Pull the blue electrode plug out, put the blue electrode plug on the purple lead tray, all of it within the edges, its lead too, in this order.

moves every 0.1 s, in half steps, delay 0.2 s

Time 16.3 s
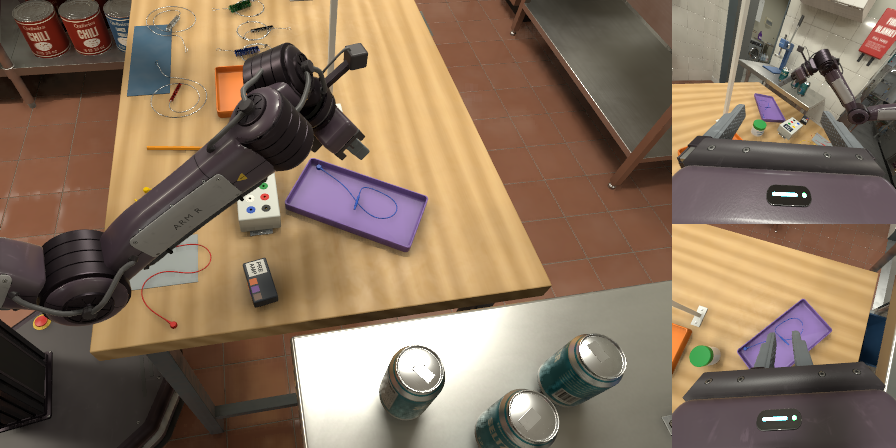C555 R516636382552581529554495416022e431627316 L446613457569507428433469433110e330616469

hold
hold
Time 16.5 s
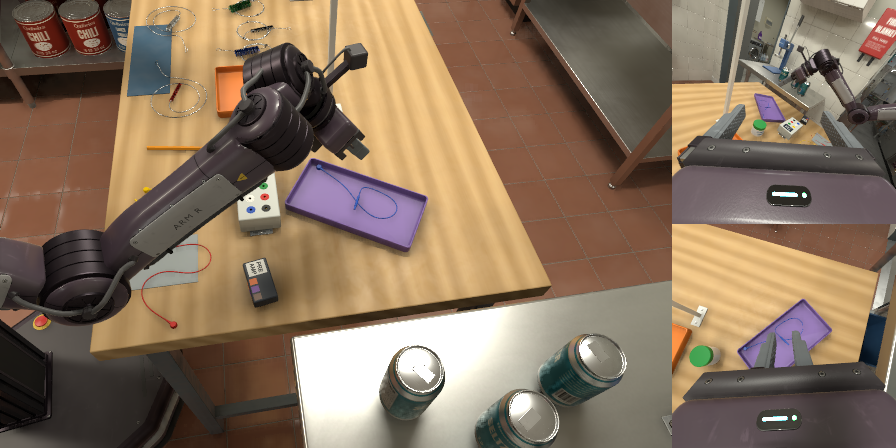C555 R516636382552581529554495416022e431627316 L446613457569507428433469433110e330616469

done
